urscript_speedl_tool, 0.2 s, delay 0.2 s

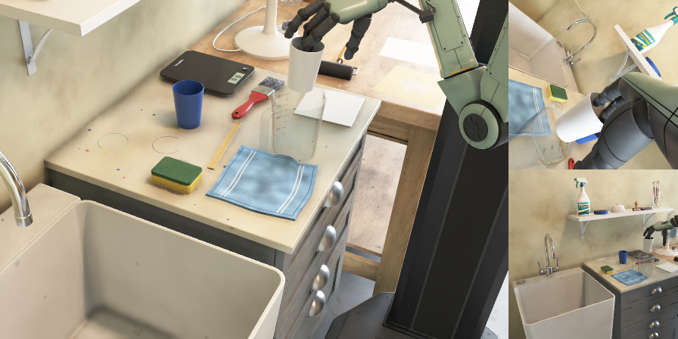R 178 615 1240, -38 92 13, -86 -30 -41, 96, tips 20 -13 147, 27 121 150, 4 82 154, -16 132 143. Camera 867, 3 60 80, 100 -5 0

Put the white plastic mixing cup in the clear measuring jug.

speedl(in_tool([0.021, -0.016, 0.058, 0.01, 0.06, 0.01]), a=5)
rq_move(42)
set_thumb([0.000, 0.000, 0.000])
set_index([0.000, -0.005, 0.003])
set_middle([0.000, 0.000, 0.000])
set_ring([0.000, 0.000, 0.000])
